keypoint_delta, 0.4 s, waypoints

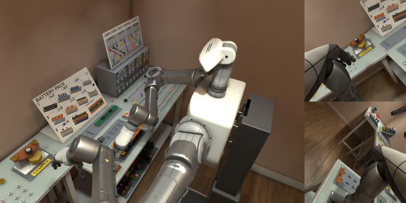R -107 912 722, -19 98 9, -51 -1 -86, 45, tips 12 9 134, 17 92 136, 7 47 79, -11 43 70. L -274 766 521, 0 100 0, 89 0 -46, 104, tips 9 10 133, 25 -112 135, 7 -113 135, -11 -113 131. Base. Camera 1013, 3 62 79, 100 -5 0

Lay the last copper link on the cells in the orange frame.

R504561455471493514468490505t500501500i500500500m500500501r500500501 L500500501 B500500500
